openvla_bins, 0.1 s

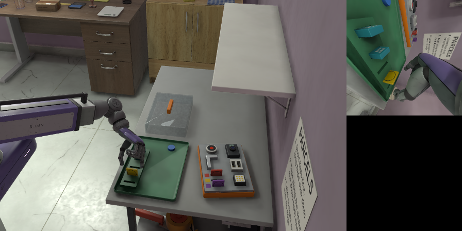R -155 182 1310, -14 98 -14, 98 12 -15, 37, tips 15 9 122, 15 86 123, 6 36 87, -8 31 78, -18 32 71. Base. Camera 997, 0 -80 -59

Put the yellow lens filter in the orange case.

128 128 128 128 128 128 102 128 128 128 128 128 128 128 128 128 128 128 128 128 128 128 128 128 128
